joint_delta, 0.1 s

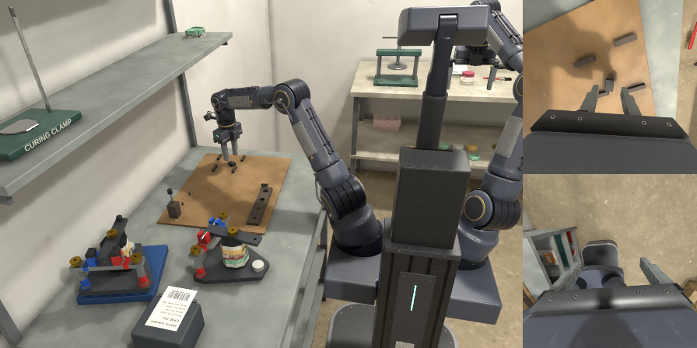R joints -27 19 4 55 -20 115 23, 418 -152 311, 0 0 -100, 0 -100 0, 110. L joints 33 22 -36 67 4 77 3, 298 649 58, 0 0 -100, 92 -38 0, 40. Torso joints 354. Base. Camera -953 124 799, 81 26 -53, 27 -96 -7

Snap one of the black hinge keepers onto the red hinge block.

L501500501513501486497500 B500500500
